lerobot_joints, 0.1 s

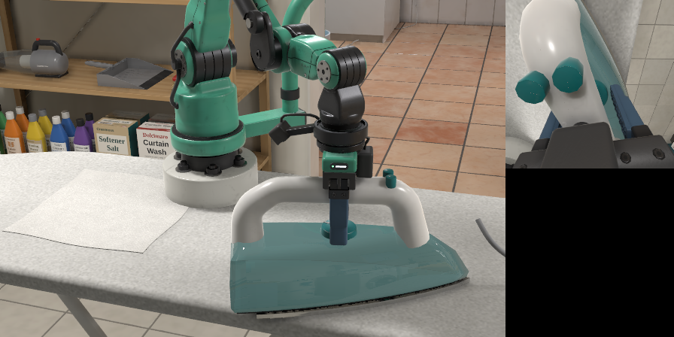R joints -5 21 128 0 90 -52, 329 27 968, 0 0 -100, 83 -55 0, 47. Camera 949 -359 1360, -83 38 -41, 43 90 -4
{"j1.pos": -4.7, "j2.pos": 21.1, "j3.pos": 128.0, "j4.pos": -0.1, "j5.pos": 89.8, "j6.pos": -51.8, "grip.pos": 62}

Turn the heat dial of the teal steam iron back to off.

{"j1.pos": -4.7, "j2.pos": 21.1, "j3.pos": 128.0, "j4.pos": -0.1, "j5.pos": 89.8, "j6.pos": -46.4, "grip.pos": 46}
